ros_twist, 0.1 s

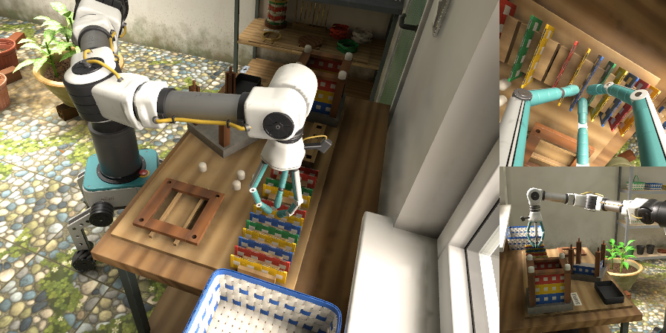R 438 -723 865, 0 1 -100, -51 -86 -1, 13, tips 0 -13 199, 12 7 199, -11 6 199. Base. Camera 247 -1252 1481, 17 73 -67, 98 -19 5

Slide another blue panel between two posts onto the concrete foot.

twist: {linear: {x: 0.005, y: 0.005, z: -0.014}, angular: {x: 0.07, y: 0.01, z: 0.03}}
gripper: {position: 0.013}
thumb: {thumb_x: 0.000, thumb_y: 0.000, thumb_z: 0.000}
index: {index_x: 0.000, index_y: 0.000, index_z: 0.000}
middle: {middle_x: 0.000, middle_y: 0.000, middle_z: 0.000}
cmd_vel: {linear: {x: 0.000, y: 0.000}, angular: {z: 0.00}}
